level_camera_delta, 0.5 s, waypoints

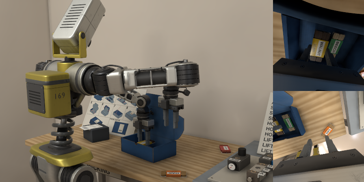R 141 415 1540, 0 100 0, 66 0 -76, 44. L 24 564 1772, 0 100 -1, 66 0 -76, 45. Base. Camera 617, 0 17 99, 100 2 0

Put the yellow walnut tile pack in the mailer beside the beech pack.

R500500500 L502535502500500500497 B500500500
